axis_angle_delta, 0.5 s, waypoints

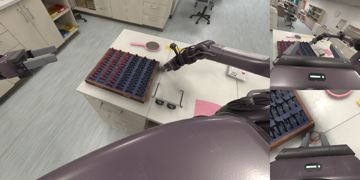R 531 -411 16, 53 19 -82, 34 -94 0, 36. L 497 105 329, 13 -99 -7, -92 -15 36, 110. Camera 117 -27 585, 48 -20 -85, -39 -92 0

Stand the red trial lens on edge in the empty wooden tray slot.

right position: -0.1 2.0 7.3; rotation: 0.85 0.40 -0.35 9.5; gripper: 3.2
left position: -0.6 -3.9 -1.7; rotation: 0.72 -0.50 0.49 10.3; gripper: 7.0
